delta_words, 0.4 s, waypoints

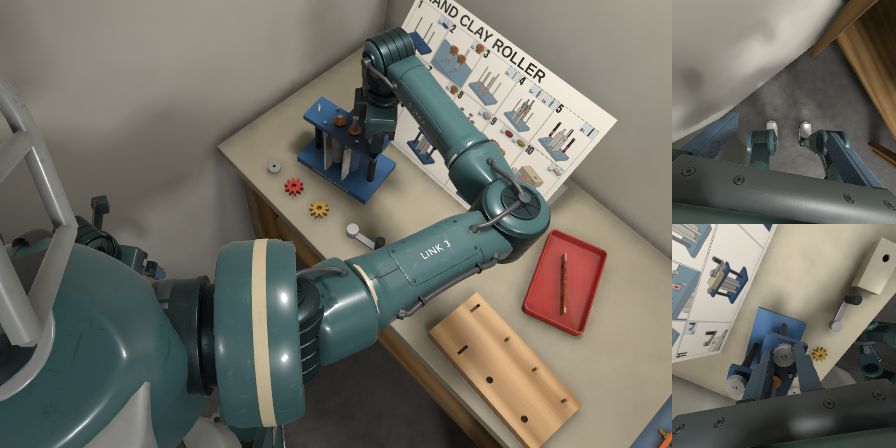R 96 822 582, 1 100 -1, -7 0 -100, 26. L -349 959 378, 2 98 17, 99 1 -13, 110. Base. Camera 981, 3 89 45, 100 -3 0

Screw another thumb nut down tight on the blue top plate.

R right 1 cw 1 open 10 L left 1 up 1 away 1 tipaway 0 B500500500
